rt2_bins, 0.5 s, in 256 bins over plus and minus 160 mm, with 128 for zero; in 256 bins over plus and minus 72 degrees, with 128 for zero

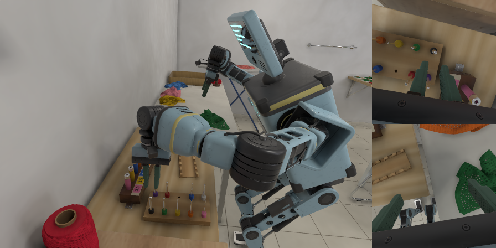R 396 -249 227, 26 0 -96, 0 -100 0, 110. L 554 374 116, -1 26 -96, 100 0 -1, 21. Base. Camera 429 841 567, 5 -89 -45, -100 -8 4

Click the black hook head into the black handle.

0 128 128 128 128 128 128 0 125 149 127 128 128 130 207 128 128 128
